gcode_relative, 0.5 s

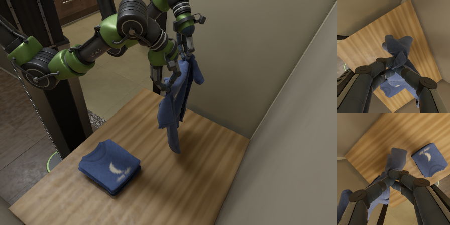R 535 176 457, 16 5 -99, -33 -94 -10, 0, tips 0 -7 144, 12 0 146, -12 1 146. L 451 361 459, 22 6 -97, 91 -36 19, 0, tips 0 8 146, 12 -4 147, -12 -4 147. Base. Camera 895 -209 903, -45 51 -73, 68 72 9

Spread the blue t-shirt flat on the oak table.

T1 G91 G1 X-3.0 Y4.2 Z43.1 A0.9 B-1.2 C-3.6 S0.0
T2 G91 G1 X19.4 Y14.1 Z41.1 A0.9 B-0.4 C-1.5 S0.0
